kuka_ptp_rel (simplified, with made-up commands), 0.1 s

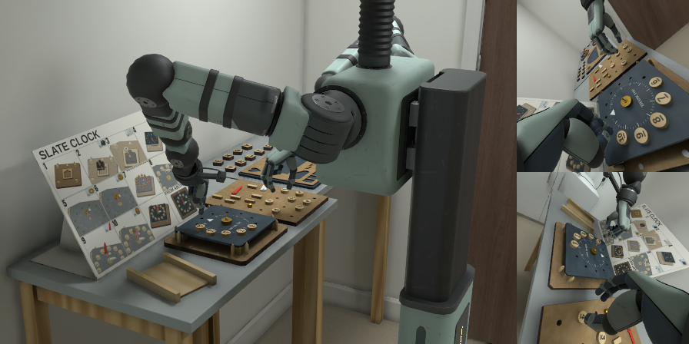R joints 128 65 23 143 21 23 -81, 345 -184 91, -1 1 -100, 73 68 0, 30, tips 12 18 105, 20 61 106, 5 60 105, -8 34 55. L joints 111 27 43 113 13 2 -80, 440 35 86, 1 0 -100, -34 94 0, 0, tips 18 -37 67, 14 -41 105, 5 -36 62, -8 -34 55. Torso joints 769. Base. Camera -424 1337 741, 45 -83 -34, -88 -48 0

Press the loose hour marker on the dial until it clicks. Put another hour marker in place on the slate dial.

R: PTP_REL {A1 5.41, A2 7.83, A3 -2.97, A4 -0.57, A5 5.57, A6 -3.17, A7 -5.19}
R: GRIP(29.7)
L: PTP_REL {A1 -0.18, A2 -0.08, A3 -0.03, A4 -0.12, A5 -0.07, A6 0.07, A7 -0.07}
SET_torso({t1 1.1})
